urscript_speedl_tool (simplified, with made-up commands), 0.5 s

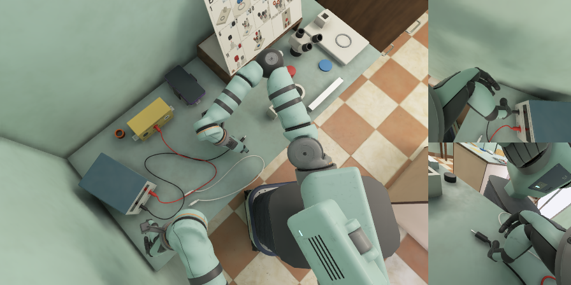R 107 912 243, 22 94 25, 77 -1 -64, 12, tips 14 22 90, 15 56 92, 6 37 62. L -174 700 -56, -60 67 43, 13 -45 88, 12, tips 14 -22 90, 14 -57 91, 5 -37 62. Base. Camera 940, 1 96 26, 100 -1 0

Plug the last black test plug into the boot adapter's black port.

right: speedl(in_tool([-0.004, 0.000, 0.065, 0.01, -0.01, -0.02]), a=5)
right: rq_move(218)
right: set_thumb([0.000, 0.000, 0.000])
right: set_index([0.000, 0.000, 0.000])
right: set_middle([0.000, 0.000, 0.000])
left: speedl(in_tool([0.000, 0.000, 0.000, 0.00, 0.00, 0.00]), a=5)
left: rq_move(216)
left: set_thumb([0.000, 0.000, 0.000])
left: set_index([0.000, 0.000, 0.000])
left: set_middle([0.000, 0.000, 0.000])
set_base([0.000, 0.000, 0.000])
